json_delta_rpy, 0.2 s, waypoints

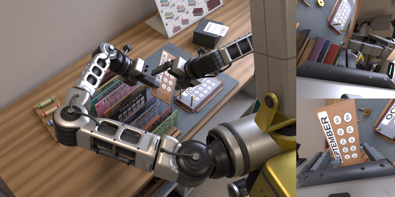R 441 119 191, 53 47 -70, -28 -69 -67, 103. L 427 168 201, -29 -69 -67, -53 -47 71, 3. Base. Camera -220 398 956, 61 -19 -77, -35 -94 -5

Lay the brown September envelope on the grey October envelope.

{"right": {"position": {"x": 0.0, "y": -0.5, "z": -0.1}, "rotation": {"roll": 0.0, "pitch": 0.1, "yaw": -0.1}, "grip": 0.57}, "left": {"position": {"x": 0.0, "y": 0.2, "z": 0.1}, "rotation": {"roll": 0.5, "pitch": -0.3, "yaw": -0.3}, "grip": 0.00}}
